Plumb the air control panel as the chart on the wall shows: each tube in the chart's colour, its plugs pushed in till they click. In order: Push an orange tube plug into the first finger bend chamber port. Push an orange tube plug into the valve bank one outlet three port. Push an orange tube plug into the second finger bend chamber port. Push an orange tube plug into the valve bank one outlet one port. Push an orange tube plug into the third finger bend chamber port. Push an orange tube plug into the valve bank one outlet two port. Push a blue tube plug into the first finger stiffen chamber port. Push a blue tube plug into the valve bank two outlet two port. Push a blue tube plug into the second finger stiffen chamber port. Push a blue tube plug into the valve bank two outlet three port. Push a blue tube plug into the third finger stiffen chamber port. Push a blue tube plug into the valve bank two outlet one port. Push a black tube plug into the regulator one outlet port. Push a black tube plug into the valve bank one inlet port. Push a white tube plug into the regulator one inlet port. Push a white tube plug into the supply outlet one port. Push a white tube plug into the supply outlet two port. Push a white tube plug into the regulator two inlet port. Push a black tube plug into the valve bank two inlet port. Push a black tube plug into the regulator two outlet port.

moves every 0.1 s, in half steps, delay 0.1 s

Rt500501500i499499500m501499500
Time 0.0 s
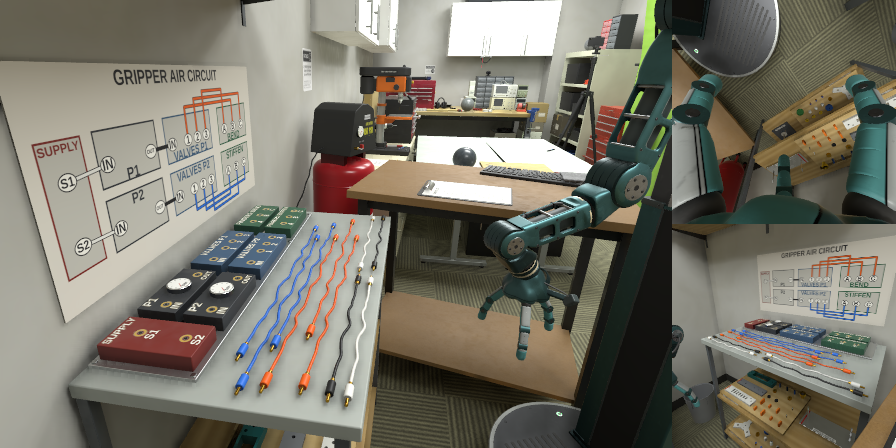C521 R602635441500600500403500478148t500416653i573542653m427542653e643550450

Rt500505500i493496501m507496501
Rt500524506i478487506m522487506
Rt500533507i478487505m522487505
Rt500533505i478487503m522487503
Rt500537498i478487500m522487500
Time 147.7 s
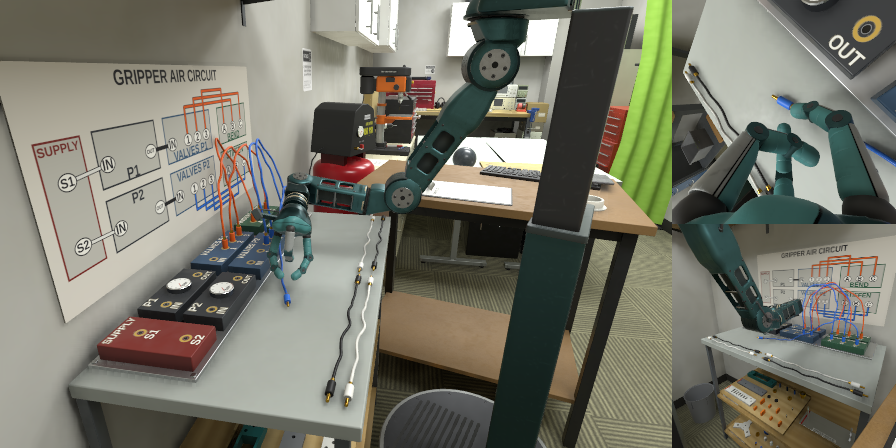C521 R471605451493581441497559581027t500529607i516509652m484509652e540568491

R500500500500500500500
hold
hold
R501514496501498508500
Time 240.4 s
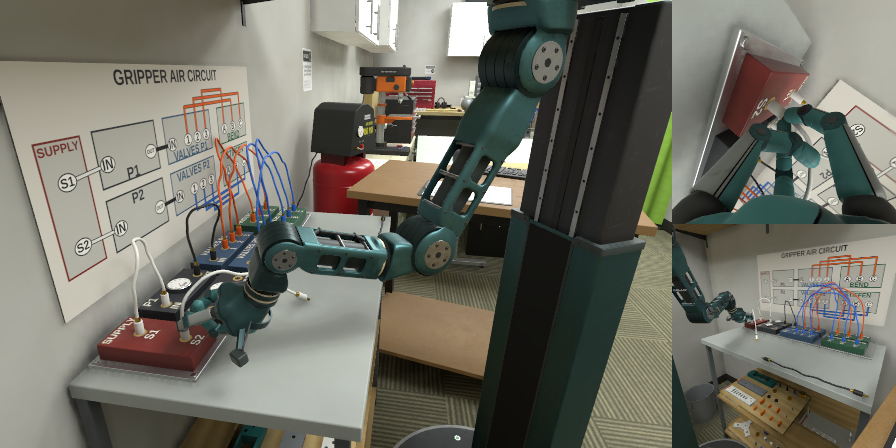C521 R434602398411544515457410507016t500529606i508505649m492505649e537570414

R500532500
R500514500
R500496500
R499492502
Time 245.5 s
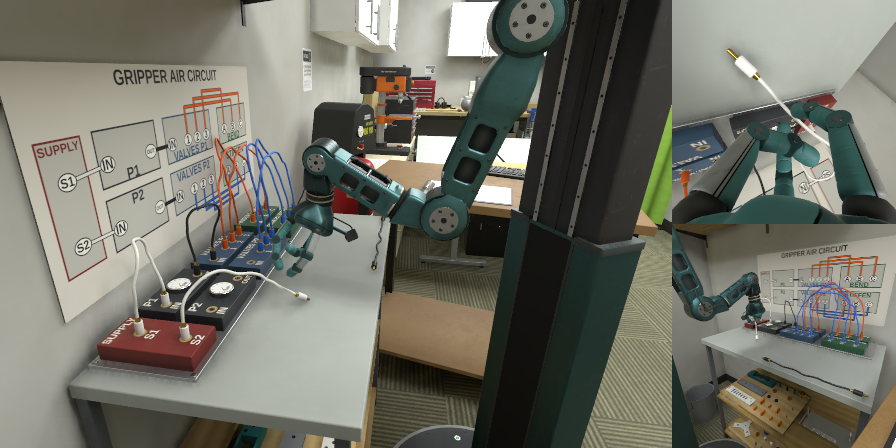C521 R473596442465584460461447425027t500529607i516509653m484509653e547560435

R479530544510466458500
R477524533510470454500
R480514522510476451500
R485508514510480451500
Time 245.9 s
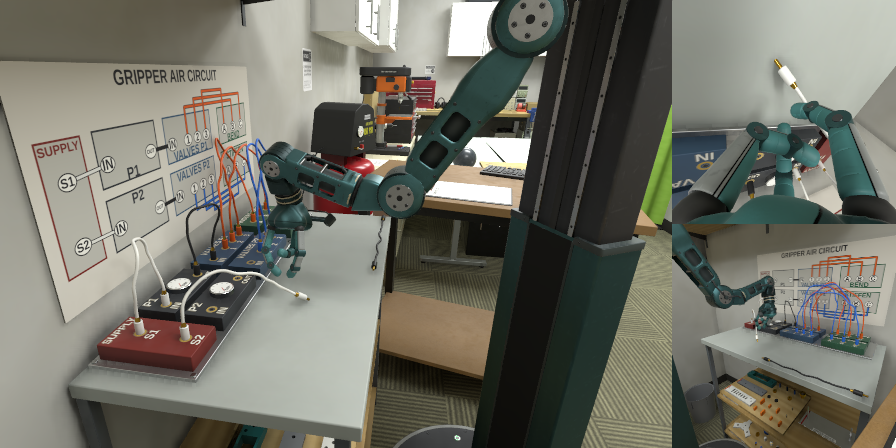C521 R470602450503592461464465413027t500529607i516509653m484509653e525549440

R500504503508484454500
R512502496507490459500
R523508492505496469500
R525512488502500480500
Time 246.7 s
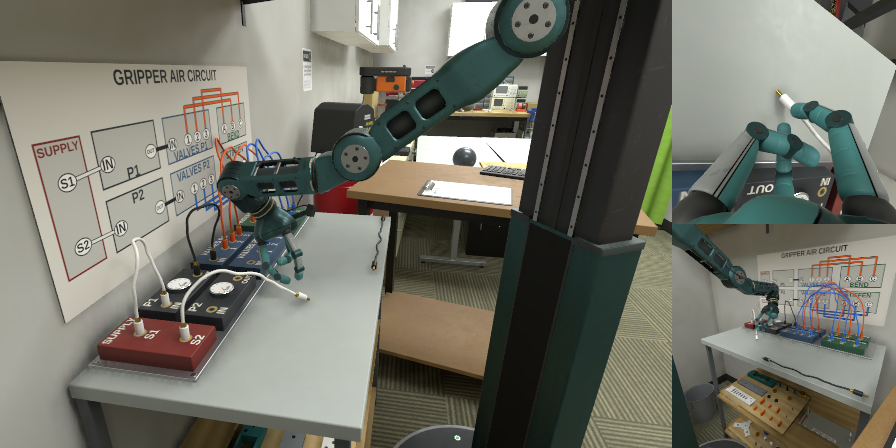C521 R475604449538586467462482409027t500529607i516509653m484509653e509534440

R504514491
R509524484499498502500
R509526480
R508522481
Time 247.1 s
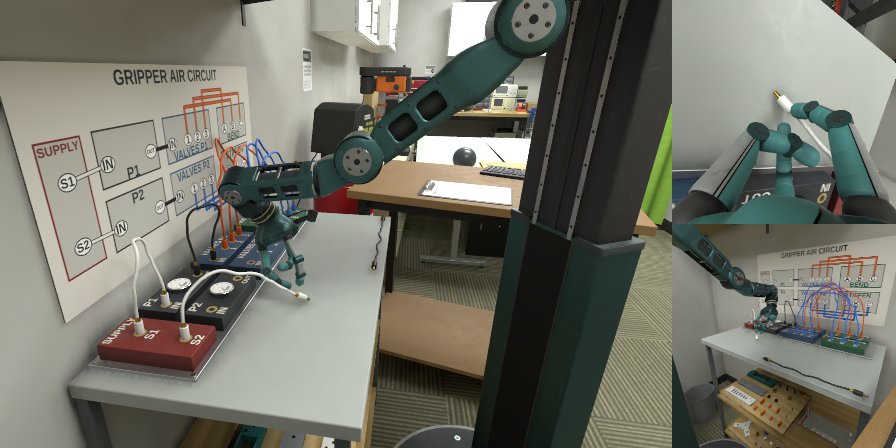C521 R476607446537587466463481409027t500529607i516509653m484509653e510535439

R504518483
R503514485
R500506490
hold
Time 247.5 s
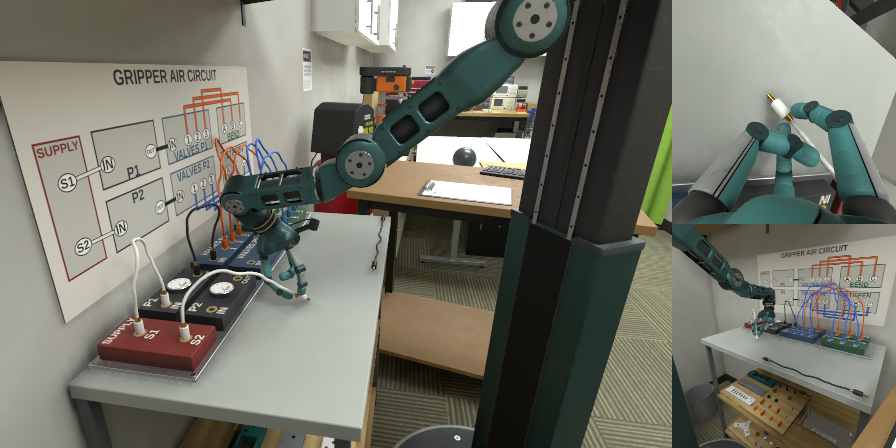C521 R477611443537587467463481409027t500529607i516509653m484509653e511537437

hold
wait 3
R500500503
hold
hold
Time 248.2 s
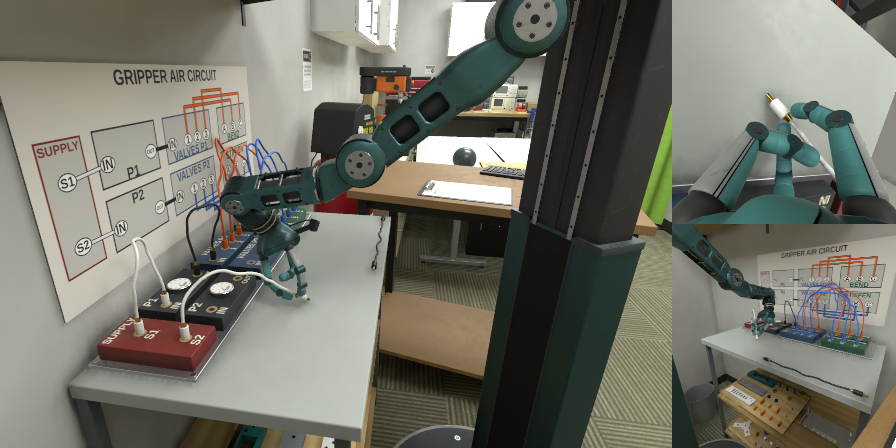C521 R476611443537587466463481409027t500529607i516509653m484509653e510537437

hold
Ri484491492m517490492
Ri482490490m518489490
Ri483490490m517490489
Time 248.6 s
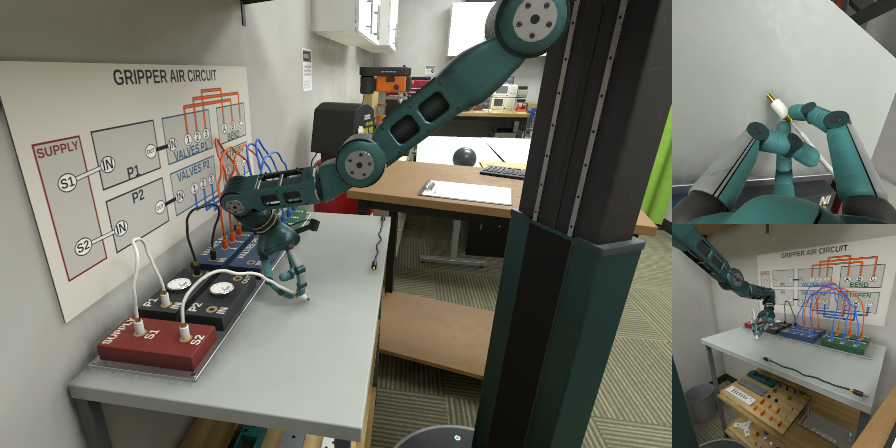C521 R476611443537587466463481409017t500529607i510506650m491505650e510537437

Ri482490487m518490487
hold
hold
Rt500500499
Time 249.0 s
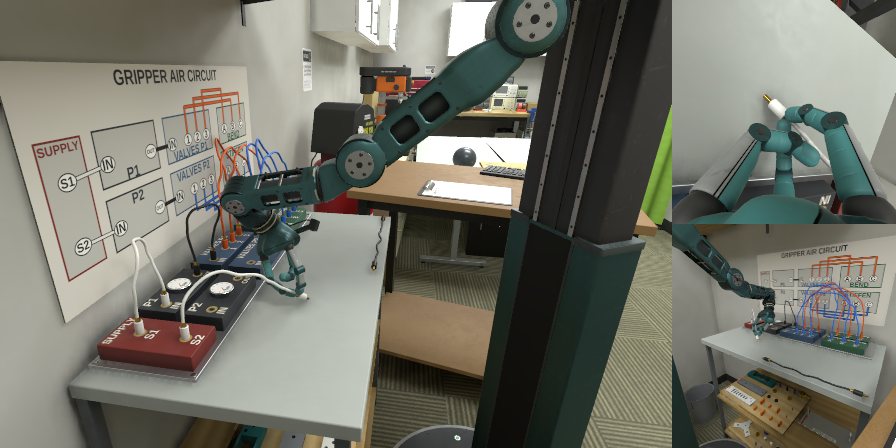C521 R476611443537587466463481409016t500529606i509505650m492505649e510537437

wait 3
R482484505500498510500
R466472510501498523500
R463470508499508536500
R470478498495518543500
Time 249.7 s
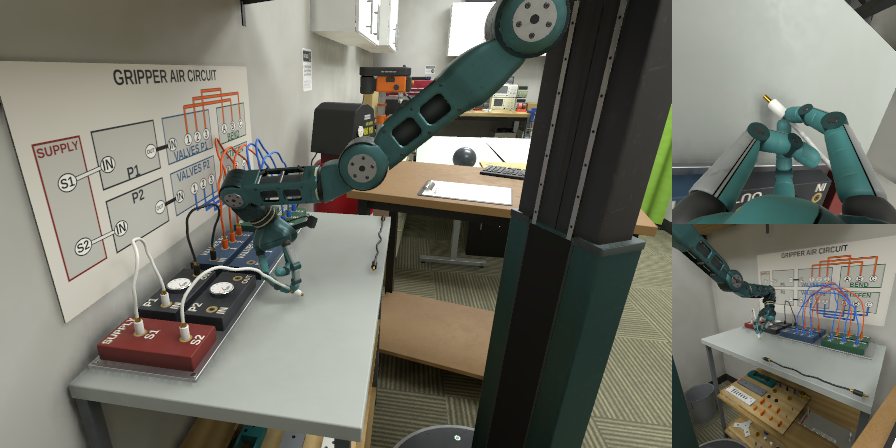C521 R471607445528590467465477409016t500529606i509505649m492505649e515542438

R480484491491528545500
R484486484492536543500
R484484477491542540500
R478480472490544535500
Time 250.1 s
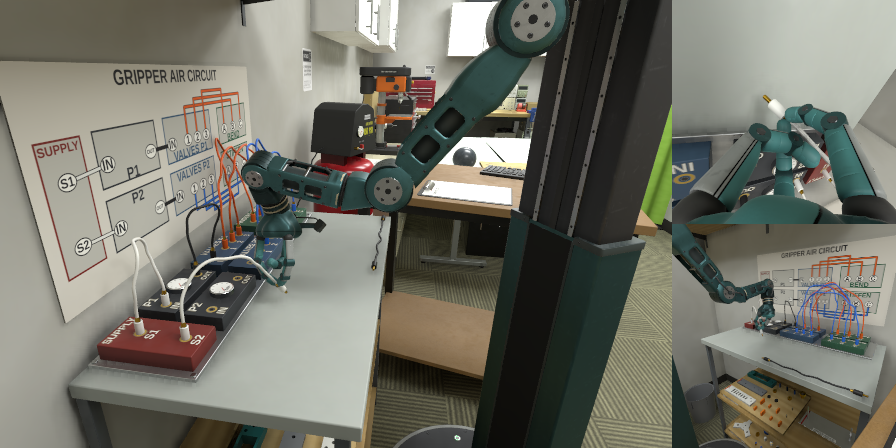C521 R466603442490591461456461419016t500529606i509505649m492505649e530552437

R475478470491546530500
R473476469491548528500
R477474467492550526500
R477474467490552525500
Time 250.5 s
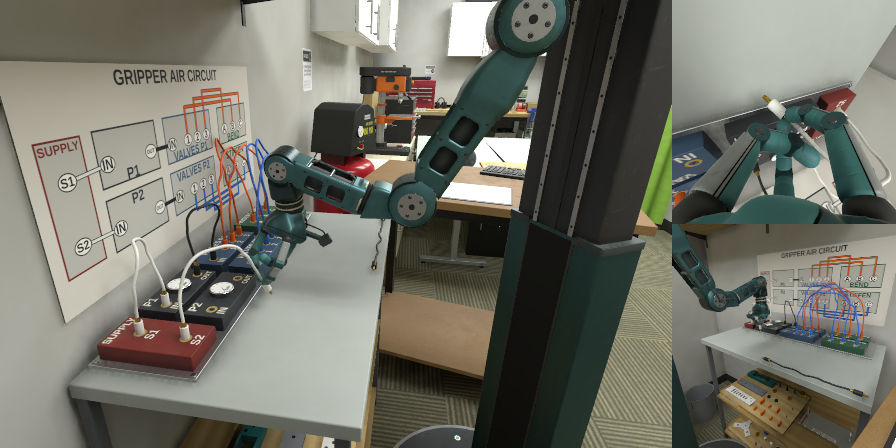C521 R460598436457583464442445440016t500529606i509505649m492505649e538557434

R475478466488552524500
R474480464488550524500
R470484467488550524500
R466486469490550525500
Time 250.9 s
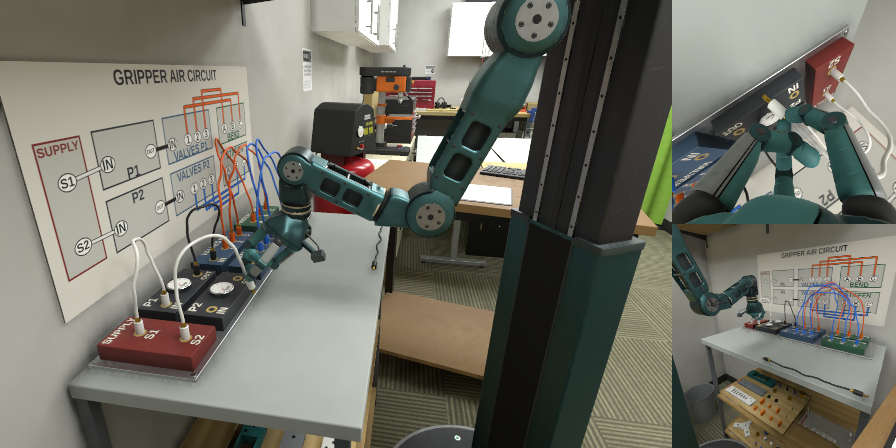C521 R455594430436573477436432464016t500529606i509505649m492505649e543559431

R465488470490550525500
R465490473490550525500
R463500476492546521500
R462510481493538520500
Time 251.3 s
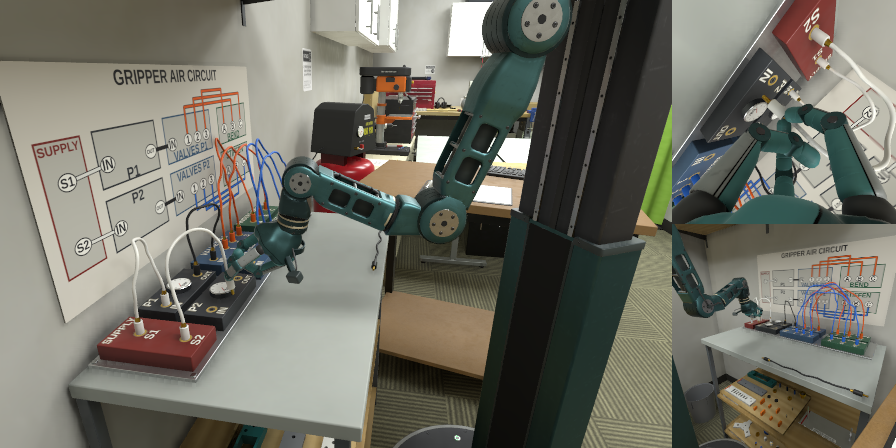C521 R446591423418558503442418496016t500529606i509505649m492505649e546560425

R464520489495526514500
R469526495495514507500
R480518501
hold
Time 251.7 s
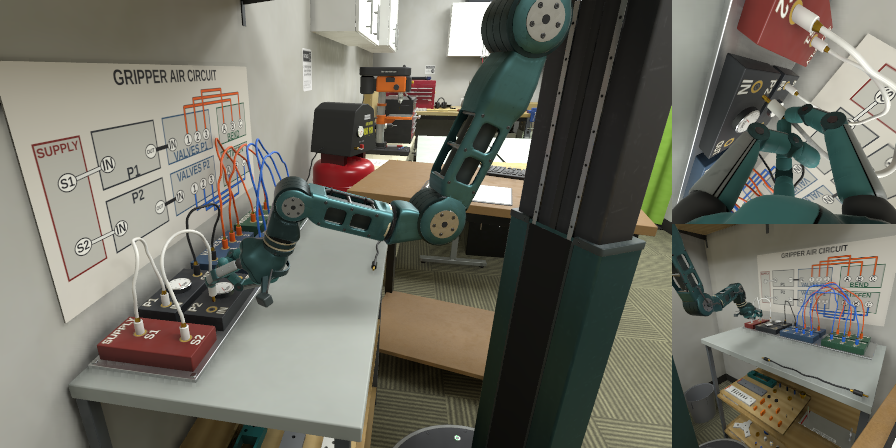C521 R439595421415551515449414507016t500529606i509505649m492505649e543559424

hold
hold
R501506498
R501512498503500500500
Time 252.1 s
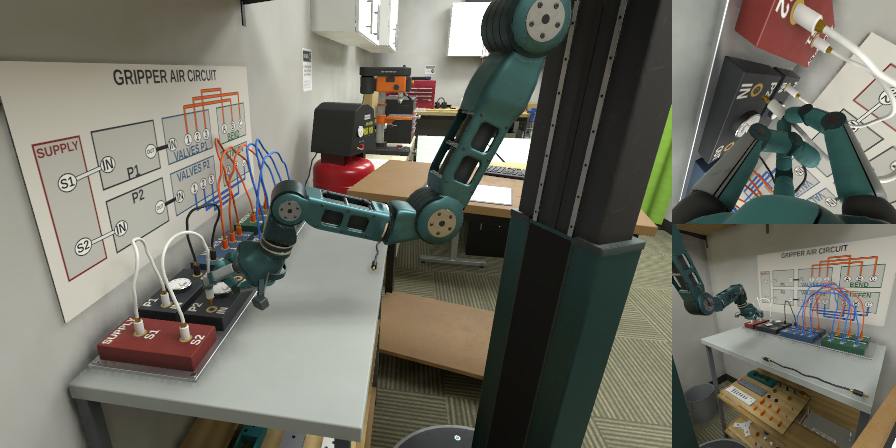C521 R438595422415551514449414507016t500529606i509505649m492505649e543559424

R501514498
R500512500
R500514500
R500518500
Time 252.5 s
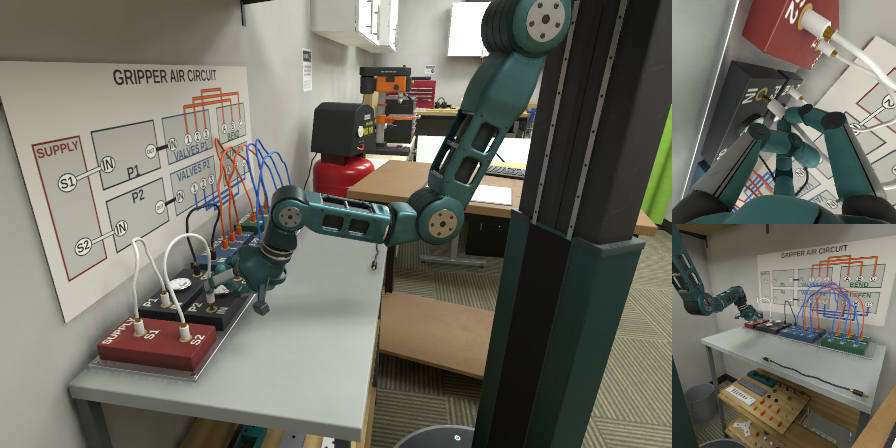C521 R439598421415551515449414506016t500529606i509505649m492505649e543559424

R500522500
R502526501
R502530501
R503532500
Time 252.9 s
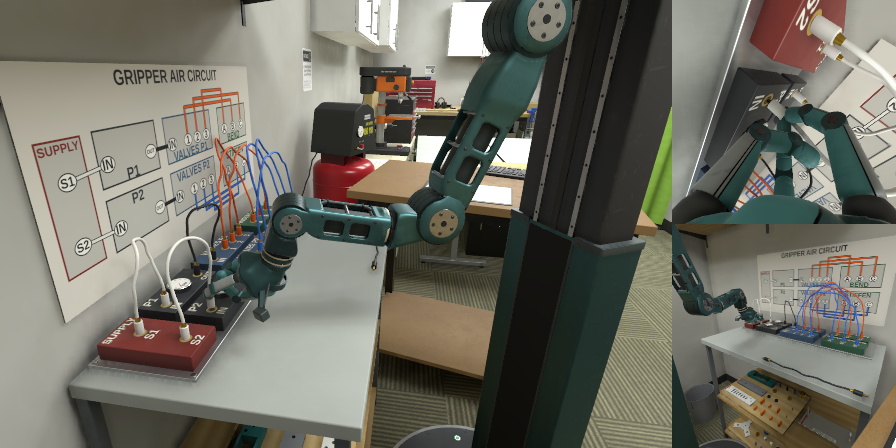C521 R438601421415550515450413506016t500529606i509505649m492505649e544559424

R503536500
R503536500
R502532501
R502528501
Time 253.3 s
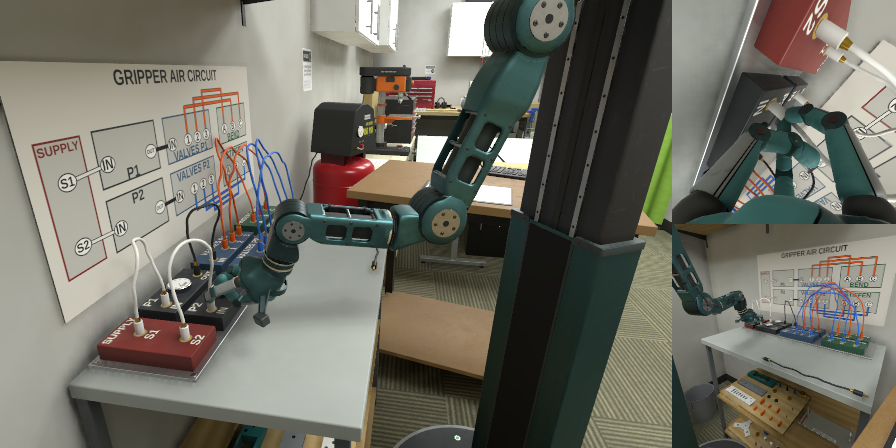C521 R438602421414548515452413506017t500529606i509505649m491505649e544559424

R502510501t500500501
R502492501
R502490501
hold
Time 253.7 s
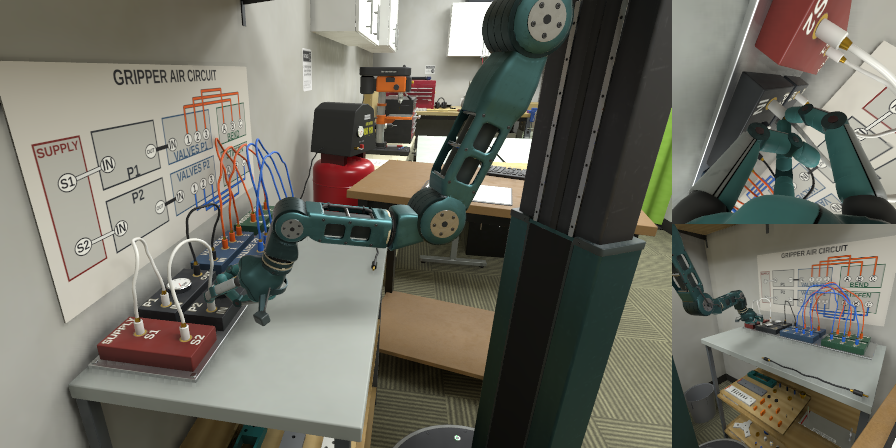C521 R438602421415551515449414506016t500529607i509505649m492505649e544560424

R503492500
hold
R500494500t500500498i487492491m513492491
Rt500500499i509505499m491505499
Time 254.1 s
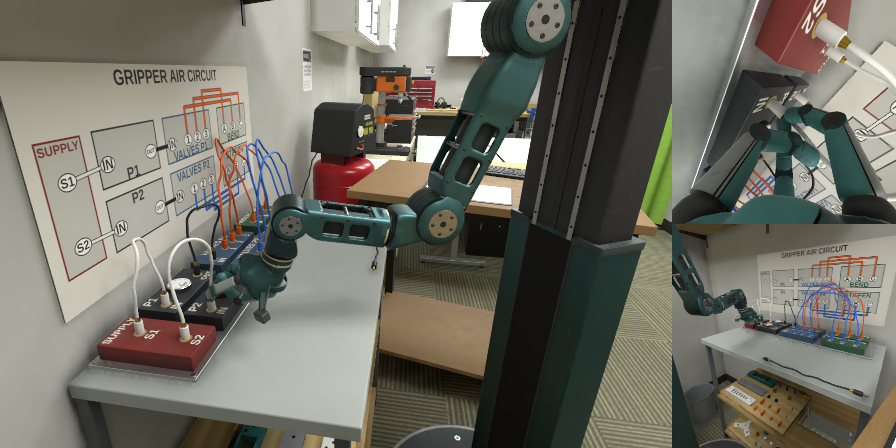C521 R439602421416552515449414506015t500529607i509505649m492504649e544559424

hold
Rt500500501i509505499m491505499
Ri508504501m492505501
Ri502501503m498501503
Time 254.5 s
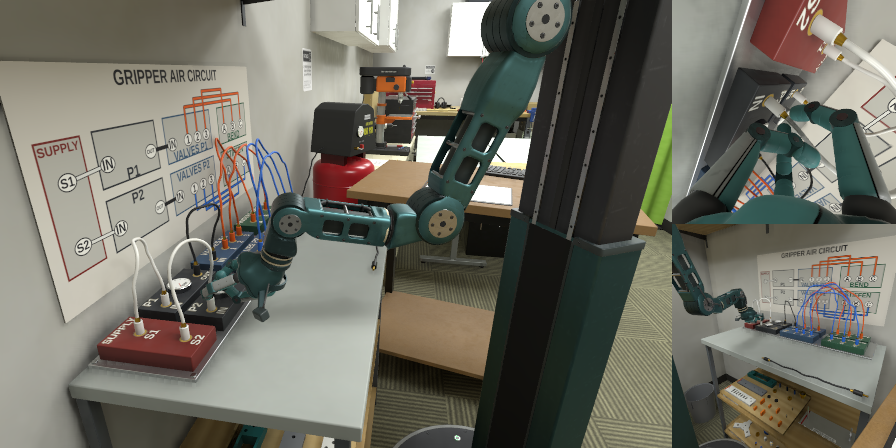C521 R438601421415551515449414506026t500530606i516509648m485508648e544559424

Ri498499504m501499504
hold
Ri497498502m502499502
hold
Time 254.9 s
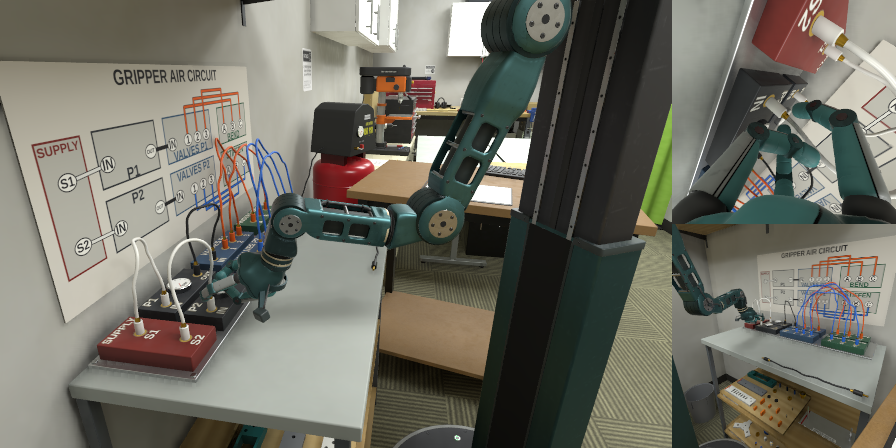C521 R438601421415551515449414506028t500530606i517510652m484509652e544559424

hold
hold
R523494506502498497500
R548488519505496493500
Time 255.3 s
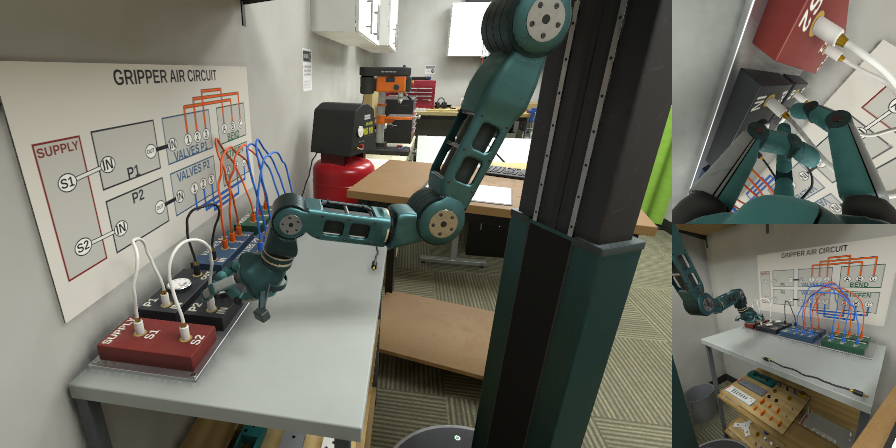C521 R439601422416551515449414506027t500529606i515509652m484509652e545560424

R568488550510490485500
R578490581517484475500
R578494598521478470500
R573498605522478469500
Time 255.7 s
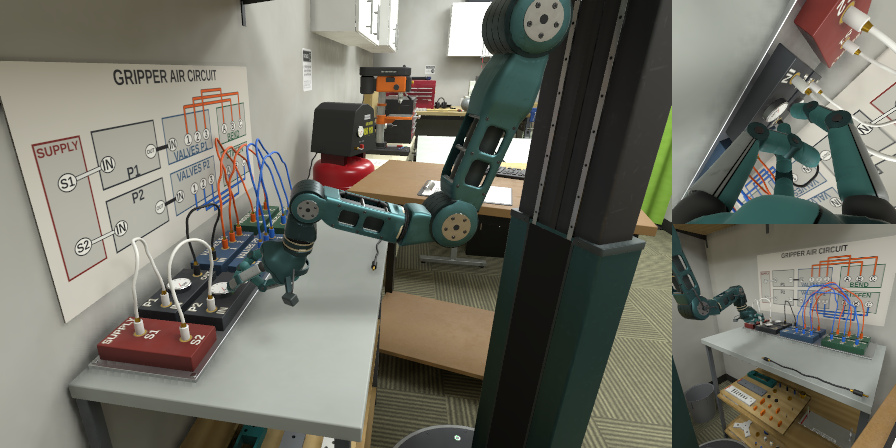C521 R452599431420559513440420496027t500530606i515509652m484509652e552562427

R569500607522478469500
R568500609523478467500
R567500610523476467500
R564500611525478468500
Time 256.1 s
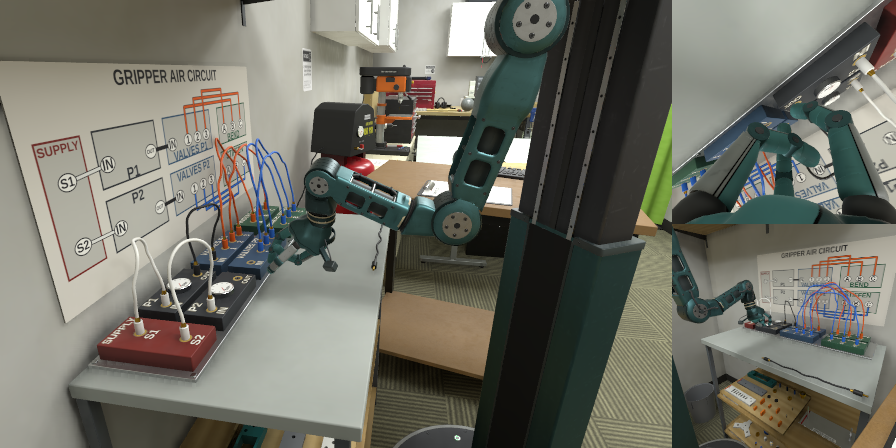C521 R469599456435575511426440471027t500529606i515509652m484509652e555563432

R564500611526478467500
R564500611526478467500
R563500612526478467500
R563500612526478467500
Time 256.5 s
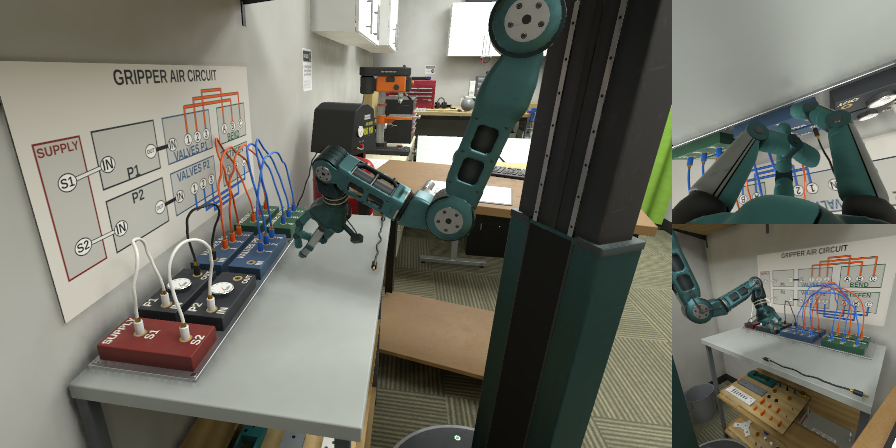C521 R481599476449585514421461452027t500530606i515509652m484509652e555563436

R564498611524478466500
R565500609524478466500
R564502611526478467500
R565502609526478467500
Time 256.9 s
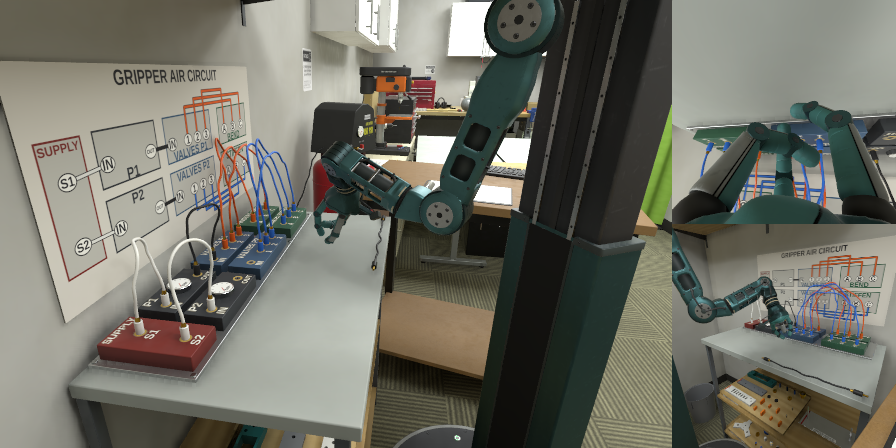C521 R495600499467592521425488435027t500530606i515509652m484509652e554562441

R565504609526478467500
R567506610527478465500
R565508609526476467500
R565506609526476467500
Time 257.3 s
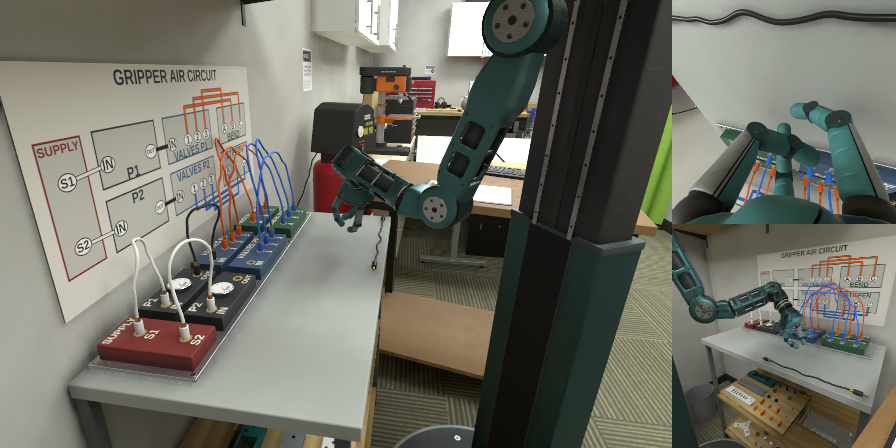C521 R509601522485593533437517424027t500530606i515509652m484509652e555561445

R564506611526476467500
R564504611523478467500
R564500611520478468500
R562498610520478468500
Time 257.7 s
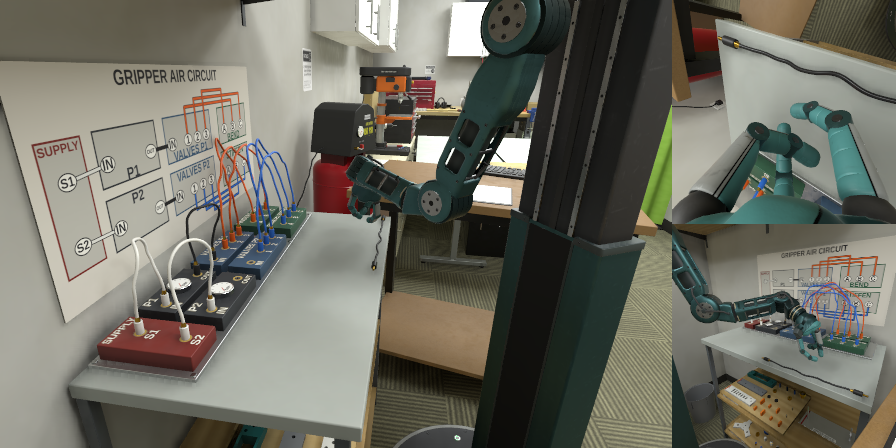C521 R525602548502588548460545420027t500530606i515509652m484509652e556559454

R556504598518480471500
R548512582513482475500
R533522557507486483500
R519526535504490491500
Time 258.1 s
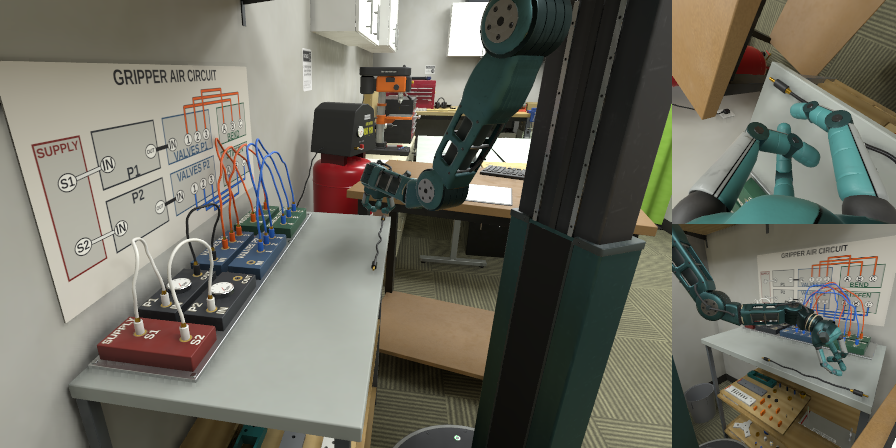C521 R537603568512581557481558421027t500529606i515509652m484509652e556555463

R507518515
hold
R497500500
hold
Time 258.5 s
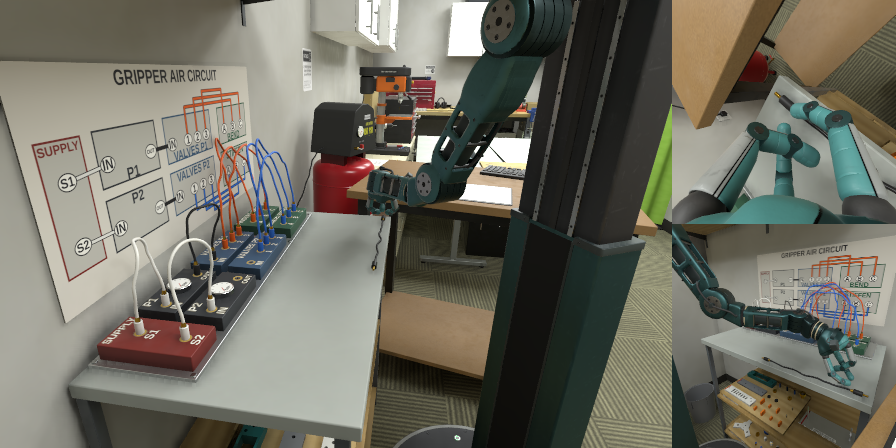C521 R538606571512580558485560421027t500530606i515509652m484509652e556555465

hold
R501514508500498500500
R504528515497496500500
R504532515
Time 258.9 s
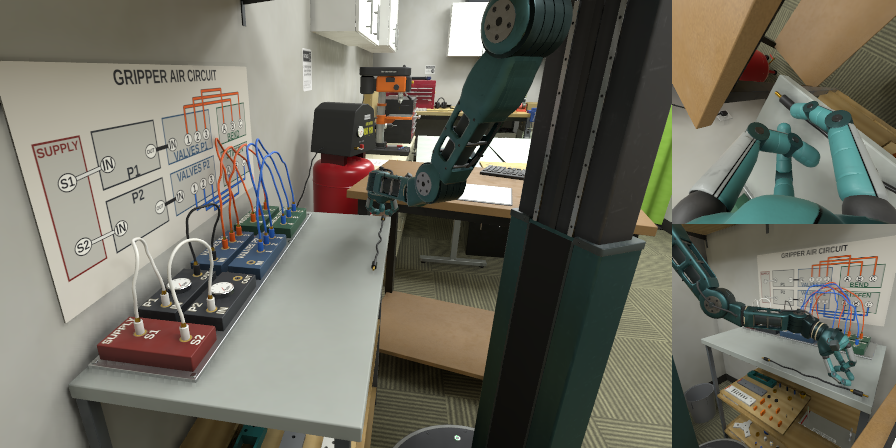C521 R538607571512580559485560421027t500529606i515509652m484509652e556554466

R503528510
R500524503
R500520500
hold
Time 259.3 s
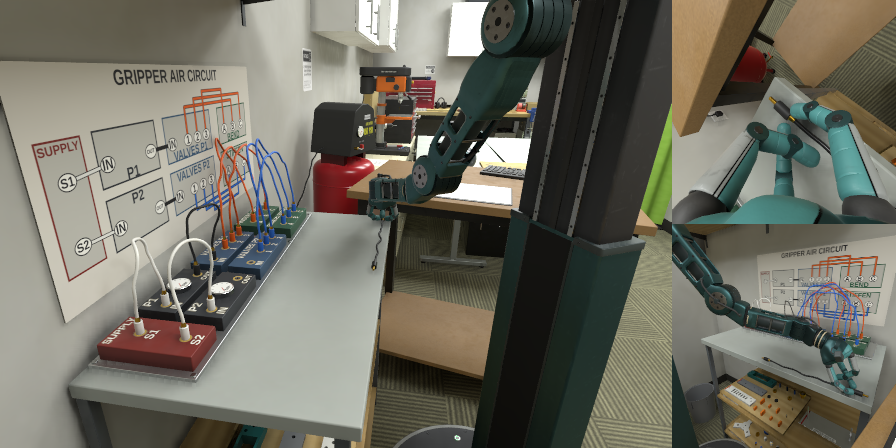C521 R539614573511581558486559420027t500530606i515509652m484509652e555551470

hold
R501504498500500500500i501501501
Ri502501501m499501501
Ri503502501m498501502
Ri493496500m508495500
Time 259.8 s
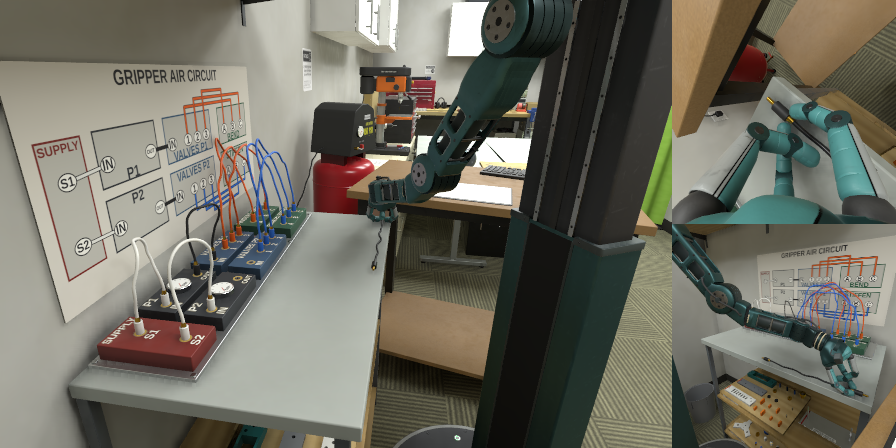C521 R539615573510581558486559421026t500530606i515508652m485509652e554551471

Ri482490489m517490490
Ri483490490m516491490
R500502500i488494492m511494492
Ri489495494m510495494
